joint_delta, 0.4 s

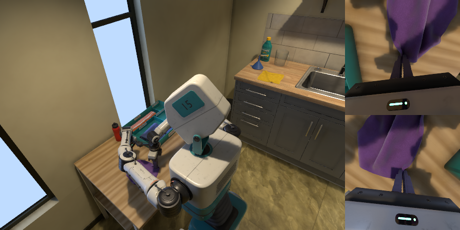R joints 97 14 -113 94 -85 64 48, 436 -12 15, 2 7 -100, 50 -86 -5, 5. L joints 88 -2 -108 38 98 -78 -119, 612 55 17, 6 7 -100, -35 94 5, 6. Torso joints 329. Base. Camera -289 524 1132, 55 -56 -62, -75 -66 -7

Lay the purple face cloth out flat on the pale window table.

R532490519496537549519502 L526535526536515471527501 B500500500
